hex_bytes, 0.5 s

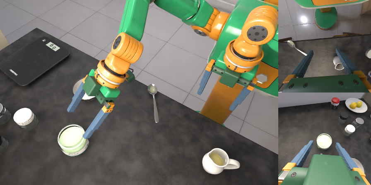R -140 471 247, -54 75 -38, -59 -1 81, 80. L 221 443 305, 0 100 0, 84 0 -55, 80. Camera 577, 2 81 58, 100 -3 0

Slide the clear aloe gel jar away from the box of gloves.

87B7F585B7F685F830000800800800800800800000
